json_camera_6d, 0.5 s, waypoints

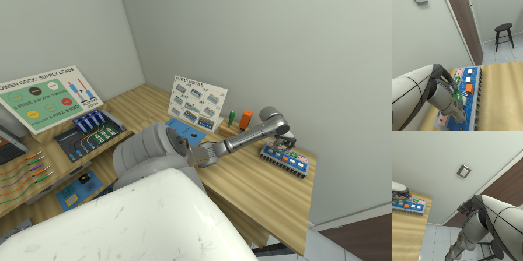R 471 106 254, 0 71 70, 89 -32 32, 104, tips 9 -10 133, 25 112 135, 7 113 135, -11 113 131. L 449 106 697, 3 79 61, -100 2 3, 17, tips 16 -28 122, 18 -73 124, 7 -48 68, -11 -47 60. Base. Head 63 45. Camera 661, 0 -71 -70
{"right": {"position": [0.471, 0.106, 0.254], "rotation": [-0.456, -0.624, 0.635, 0.890, -0.323, 0.323], "gripper": 0.104, "thumb": [0.009, -0.010, 0.133], "index": [0.025, 0.112, 0.135], "middle": [0.007, 0.113, 0.135], "ring": [-0.011, 0.113, 0.131]}, "left": {"position": [0.449, 0.106, 0.697], "rotation": [-0.012, 0.609, -0.793, -0.999, 0.020, 0.031], "gripper": 0.017, "thumb": [0.016, -0.028, 0.122], "index": [0.018, -0.073, 0.124], "middle": [0.007, -0.048, 0.068], "ring": [-0.011, -0.047, 0.060]}, "base": [0.000, 0.000, 0.000], "head": [1.097, 0.779]}

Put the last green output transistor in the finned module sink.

{"right": {"position": [0.471, 0.106, 0.254], "rotation": [-0.456, -0.625, 0.634, 0.890, -0.323, 0.322], "gripper": 0.104, "thumb": [0.009, -0.010, 0.133], "index": [0.025, 0.112, 0.135], "middle": [0.007, 0.113, 0.135], "ring": [-0.011, 0.113, 0.131]}, "left": {"position": [0.538, 0.121, 0.683], "rotation": [-0.430, 0.523, -0.736, -0.903, -0.269, 0.336], "gripper": 0.002, "thumb": [0.016, -0.038, 0.120], "index": [0.019, -0.063, 0.120], "middle": [0.007, -0.048, 0.068], "ring": [-0.011, -0.047, 0.060]}, "base": [0.000, 0.000, 0.000], "head": [1.096, 0.779]}
